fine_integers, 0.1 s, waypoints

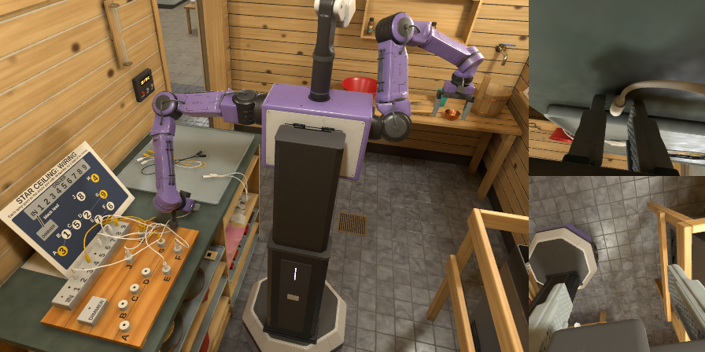R 348 -472 361, 0 0 -100, 0 -100 0, 94. L -42 450 19, 67 -11 -73, 16 99 0, 23. Base. Camera -1019 -87 1023, 76 19 -62, 24 -97 1
34822,-47226,36068,31412,8,7,9400,-4195,44990,1887,1868,23864,-773,2327,0,0,0

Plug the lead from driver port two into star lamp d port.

34828,-47256,36054,31410,6,12,9400,-4230,44976,1944,1871,23889,-772,27,-87,0,-1
